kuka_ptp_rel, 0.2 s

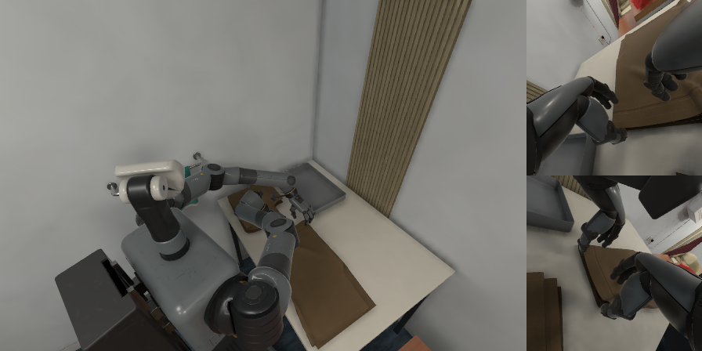R joints 77 -10 -101 53 65 -98 151, 520 113 64, 2 -6 -100, 41 -91 6, 52, tips 17 12 124, 27 81 125, 6 82 125, -16 81 121. L joints 67 34 -79 57 123 -49 -69, 636 72 61, -1 -5 -100, -10 99 -5, 52, tips 16 -13 123, 27 -81 124, 6 -81 124, -16 -81 121. Torso joints 657. Base. Camera -23 -399 1034, 52 56 -64, 69 -72 -8

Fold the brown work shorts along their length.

R: PTP_REL {A1 -0.12, A2 -0.22, A3 -0.11, A4 -0.37, A5 -0.04, A6 0.12, A7 -0.10}
R: GRIP(52.6)
L: PTP_REL {A1 -0.10, A2 -0.14, A3 0.07, A4 -0.23, A5 -0.02, A6 -0.03, A7 -0.16}
